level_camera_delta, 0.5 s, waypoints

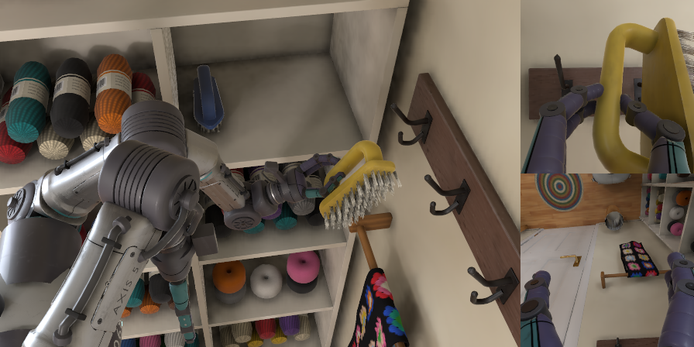R -78 506 285, 6 100 1, -15 0 99, 83, tips 0 -50 96, 8 49 97, -8 49 97. L 118 617 553, 86 -50 2, 9 11 -99, 10, tips 0 12 95, 8 -8 97, -8 -10 97. Camera 798, 0 75 66, 100 0 0

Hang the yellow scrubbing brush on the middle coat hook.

R500500500 L556492450491513478490t500472482i500524485m500528481
